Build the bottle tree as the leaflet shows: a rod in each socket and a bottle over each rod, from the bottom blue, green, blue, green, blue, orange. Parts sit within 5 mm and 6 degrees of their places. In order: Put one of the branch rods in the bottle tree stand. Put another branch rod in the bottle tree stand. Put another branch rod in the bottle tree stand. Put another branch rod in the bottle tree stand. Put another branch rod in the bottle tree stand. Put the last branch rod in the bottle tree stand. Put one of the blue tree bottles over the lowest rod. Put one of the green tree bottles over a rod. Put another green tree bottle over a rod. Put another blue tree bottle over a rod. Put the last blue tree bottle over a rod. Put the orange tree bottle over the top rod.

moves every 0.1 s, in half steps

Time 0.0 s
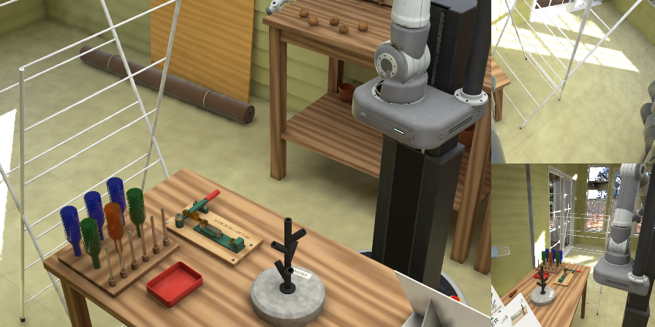C535 R517699770412546510493465594152t500408676i530590678m500590678r470590678e607619681

hold
B503500495
B511500482
B522499464
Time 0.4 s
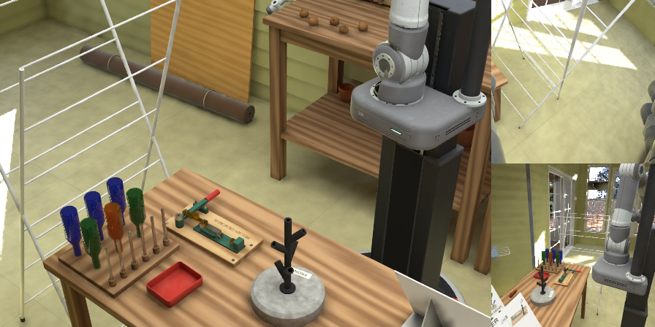C535 R518699772412546513496465594152t500408676i530590678m500590678r470590678e605619680

R496500498 B532499449
R498500499 B538498441
B540498436
B539498437
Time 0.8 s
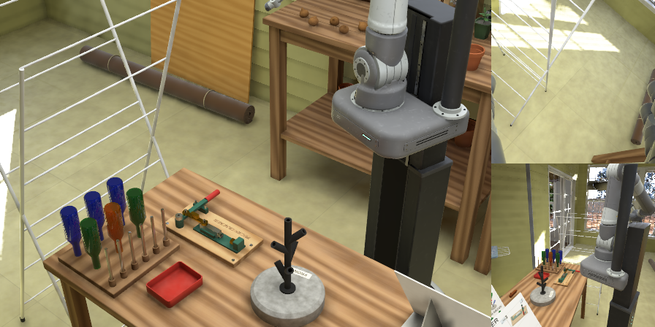C535 R521699778416546529513465593152t500408676i530590678m500590678r470590678e591619673

B536498443
B529499454
B519499471
B508500488
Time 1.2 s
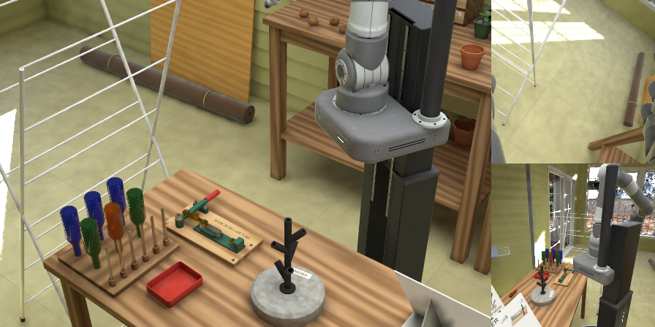C535 R524699782420546539524465591152t500408676i530590678m500590678r470590678e579619669

R502500501
hold
hold
hold
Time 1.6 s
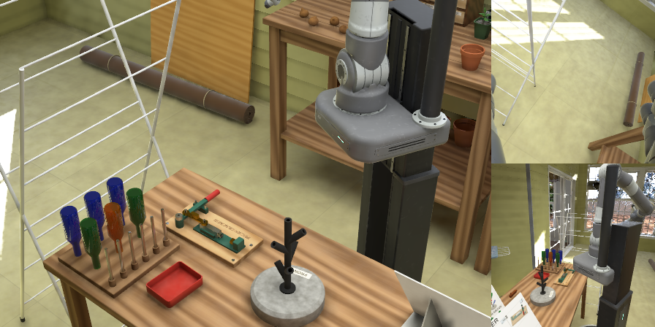C535 R523699782420546539524465591152t500408676i530590678m500590678r470590678e579619669

hold
hold
R488508488502494496500t500508500i500492500m500492500r500492500
R474516475502486490500t500512500i500488500m500488500r500488500
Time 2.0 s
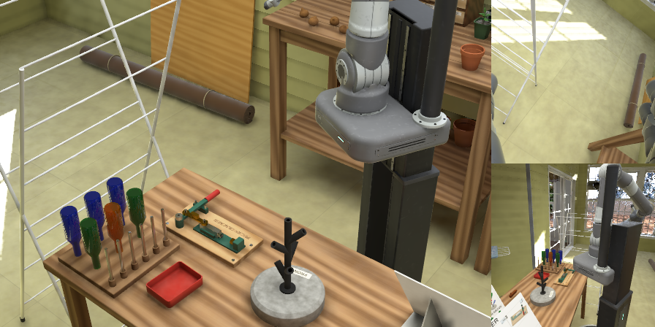C535 R522700780420548537520464591150t500412677i530585679m500585679r470585679e579619669

R460524462506478483500i500489500m500489500r500489500
R450528451507474479500t500509499i500490499m500490499r500490499
R446530445507472479500t500507499i500489499m500489499r500489499
R446532443509470480500t500507500i500489500m500489500r500489500
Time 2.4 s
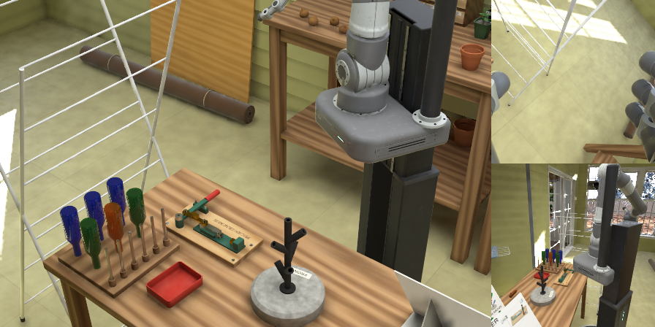C535 R511706769422558524496458591124t500423676i530571678m500571678r470571678e579619667

R446532445509468480500t500507500i500488500m500488500r500488500
R446530445509470480500t500507500i500487500m500487500r500487500
R446528443511470481500t500508500i500488500m500488500r500488500
R447528441513468482500t500508499i500488500m500488500r500488500
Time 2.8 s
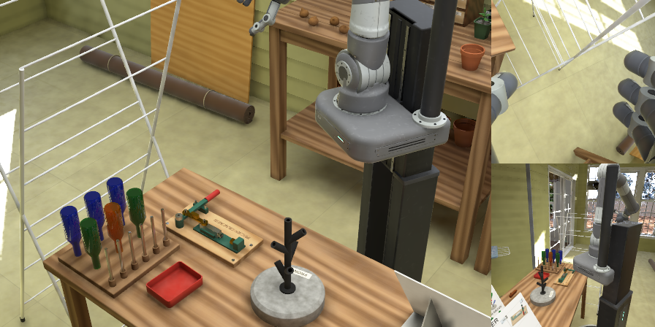C535 R499713757427568511469453583102t500431676i530556678m500556678r470556678e578619667

R447526441512468483500t500509499i500488500m500488500r500488500
R446526443512470483500t500510500i500488500m500488500r500488500
R447526441512470483500t500511500i500488500m500488500r500488500
R448526440513468486500t500512500i500488500m500488500r500488500
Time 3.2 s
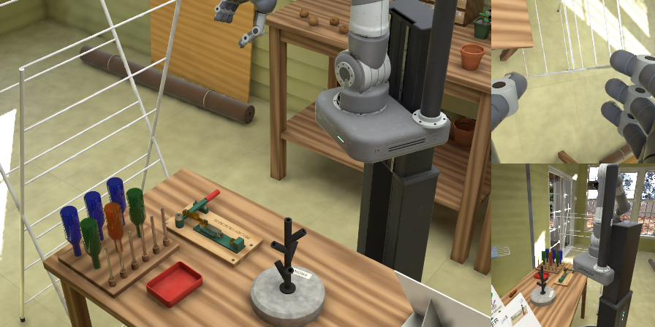C535 R487719743435576501445451568077t500442676i530542678m500542678r470542678e577619668

R448526440515468487500t500511500i500488500m500488500r500488500
R448524440514468489500t500511500i500488500m500488500r500488500
R449524438514468489500t500512500i500488500m500488500r500488500
R449524438514468489500t500512500i500490500m500490500r500490500
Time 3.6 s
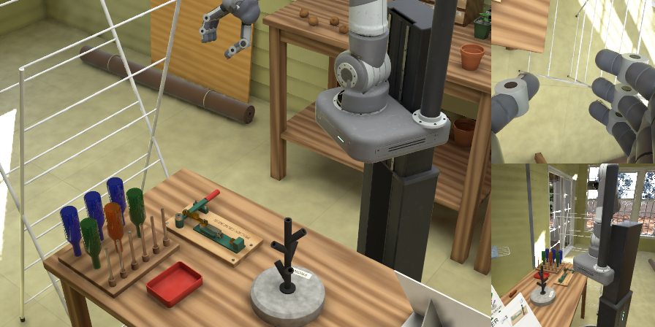C535 R476725730443582495426451546050t500455676i530528678m500528678r470528678e573619670

R449522438514468489500t500512500i500495500m500495500r500495500
R447522437515466491500t500512500i500496500m500496500r500496500
R448522435515466491500t500512500i500498500m500498500r500498500
R451522434514468493500i500499500m500499500r500499500
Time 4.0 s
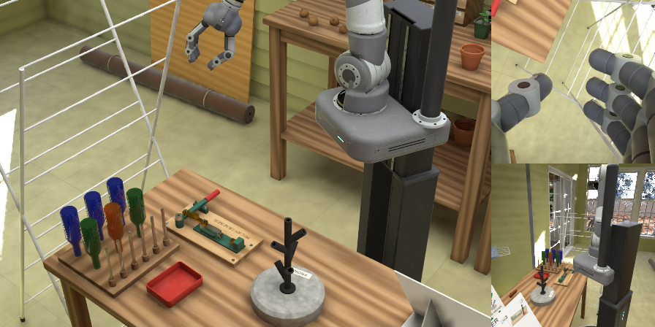C535 R464730716451587491414454520032t500468676i530523678m500523678r470523678e568620673

R451522434516468494500t500507498i500496499m500496499r500496499
R451522434516466494500t500503500i500499500m500499500r500499500
R450522431515466496500t500506498i500497499m500497499r500497499
R452524430515468496500t500514496i500494498m500494498r500494498
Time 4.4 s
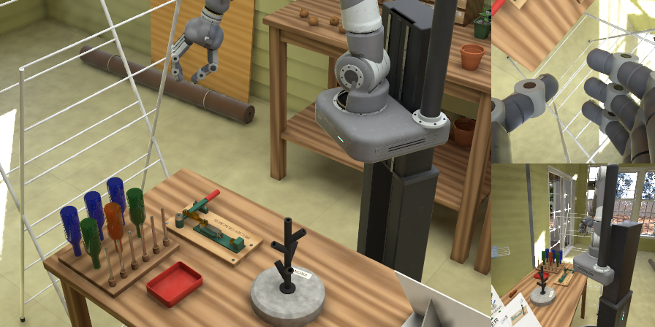C535 R453736701458590490410457491024t500474675i530521678m500521678r470521678e561621676

R451522432516466498500t500501500i500501500m500501500r500501500
R450522430514466498500t500506498i500498499m500498499r500498499e460510515
R451522428514466498500t500495502i500504501m500504501r500505501
R453524429513466499500i500503501m500503501r500503501
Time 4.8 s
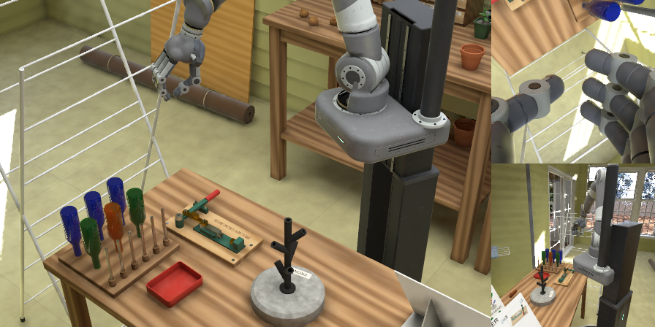C535 R442741685463592490415462463019t500478674i530520677m500520677r470521677e551623678

R455524425515466500500t500496502
R454524427514466502500
R455526425513466501500
R456528426513466501500
